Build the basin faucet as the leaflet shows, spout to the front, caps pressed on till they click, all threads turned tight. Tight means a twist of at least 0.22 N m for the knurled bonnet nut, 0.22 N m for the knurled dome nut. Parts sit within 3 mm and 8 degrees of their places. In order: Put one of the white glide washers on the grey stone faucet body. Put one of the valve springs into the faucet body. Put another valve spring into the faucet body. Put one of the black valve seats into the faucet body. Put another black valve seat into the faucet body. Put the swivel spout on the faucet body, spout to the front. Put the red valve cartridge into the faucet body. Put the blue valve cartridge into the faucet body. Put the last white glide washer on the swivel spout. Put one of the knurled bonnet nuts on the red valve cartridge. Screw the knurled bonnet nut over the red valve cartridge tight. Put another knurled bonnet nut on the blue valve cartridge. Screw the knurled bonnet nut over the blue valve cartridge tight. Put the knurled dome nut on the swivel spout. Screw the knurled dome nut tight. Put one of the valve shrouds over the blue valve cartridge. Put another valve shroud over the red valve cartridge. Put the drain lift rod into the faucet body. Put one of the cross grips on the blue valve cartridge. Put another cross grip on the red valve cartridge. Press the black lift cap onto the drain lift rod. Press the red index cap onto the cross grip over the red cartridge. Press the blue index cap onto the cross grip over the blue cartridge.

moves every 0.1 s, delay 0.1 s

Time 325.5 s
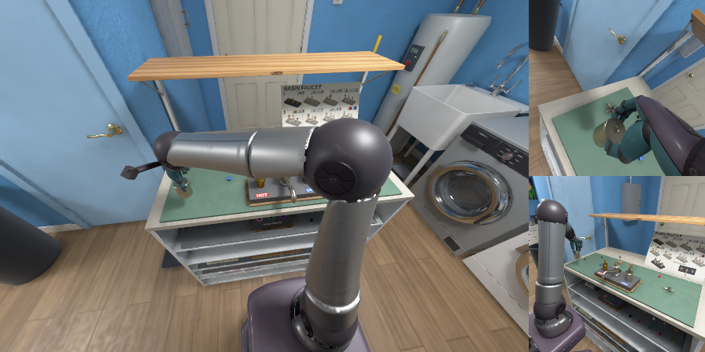C546 R433611349500600500441500581035t515523624i524573625m506573625r490541557l479541552e525536289 E493546

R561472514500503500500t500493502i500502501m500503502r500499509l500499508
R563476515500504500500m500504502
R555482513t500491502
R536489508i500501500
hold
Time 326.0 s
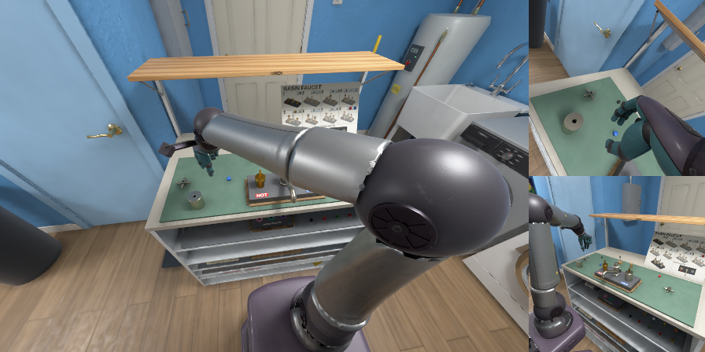C546 R456601355499600501445499583034t515522624i524571626m506572625r490540566l478540560e535532273 E493546

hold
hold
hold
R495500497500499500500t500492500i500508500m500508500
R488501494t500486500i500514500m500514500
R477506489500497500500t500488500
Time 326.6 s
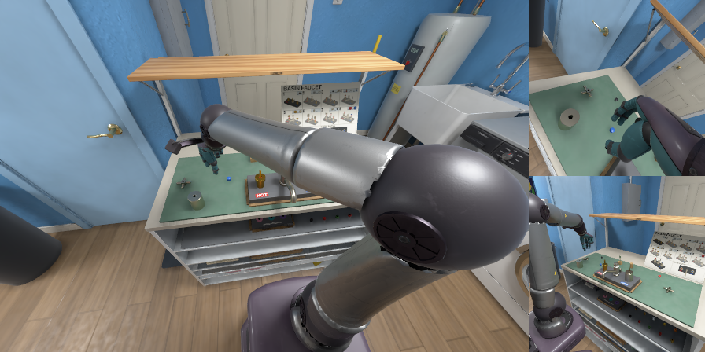C546 R458600356500600500445500583038t515520624i524573626m506574625r490540566l478540560e535532270 E493546

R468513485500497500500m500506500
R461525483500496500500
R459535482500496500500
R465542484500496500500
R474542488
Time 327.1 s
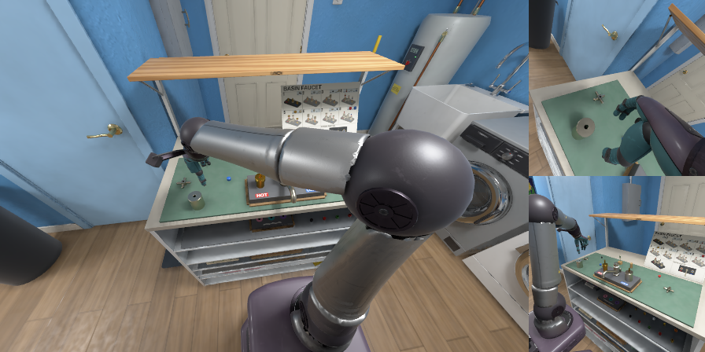C546 R445607350500600500441500581061t515509624i524585625m506585625r490540566l478540560e533533278 E493546

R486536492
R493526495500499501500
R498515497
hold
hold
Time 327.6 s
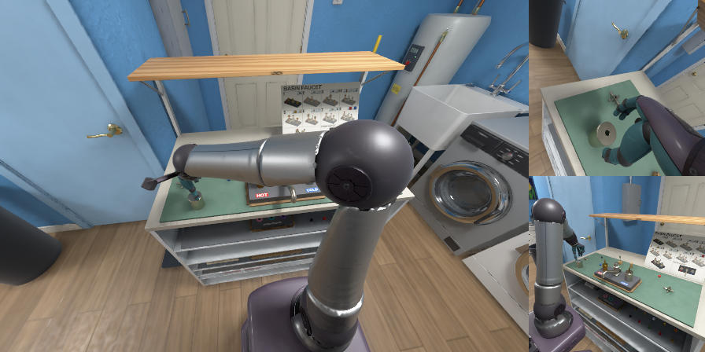C546 R438621347500600500439500579062t515509624i524585625m506585625r490540566l478540560e528535286 E493546

hold
hold
R502506500
R502512500
R501519500
R501520499
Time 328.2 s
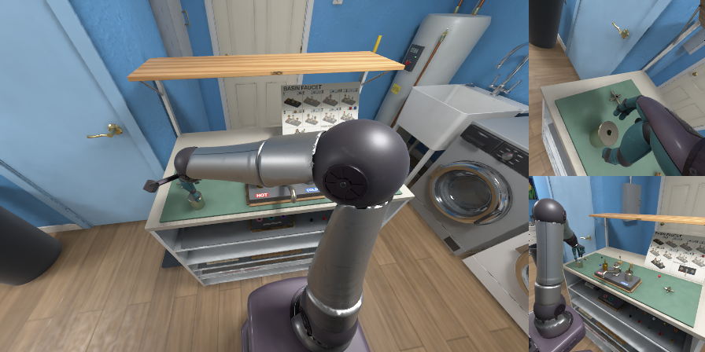C546 R438623347500600500439500579062t515509624i524585625m506585625r490540566l478540560e527535287 E493546

R501518499
R501513499
R501507499
hold
hold
